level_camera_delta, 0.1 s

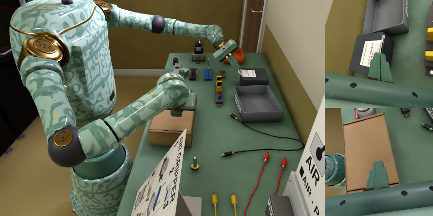R 25 502 691, 11 76 63, 98 0 -17, 0. L 314 543 1053, 47 59 -65, -71 69 11, 0. Base. Camera 642, -4 58 81, 100 7 0

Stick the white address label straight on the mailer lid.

R500500500500500500501 L502473500500500500501 B500500500
